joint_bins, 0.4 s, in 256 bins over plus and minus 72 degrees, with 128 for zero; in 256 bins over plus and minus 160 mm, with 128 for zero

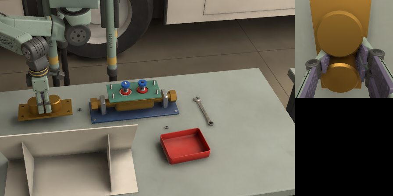R joints 75 104 -73 119 -69 98 -52, 612 -83 73, 0 0 -100, 98 18 0, 40. Torso joints 603. Base. Camera 1814 242 1130, -76 3 -65, 2 100 3

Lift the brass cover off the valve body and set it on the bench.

129 124 122 131 122 124 128 64 128 128 128 128
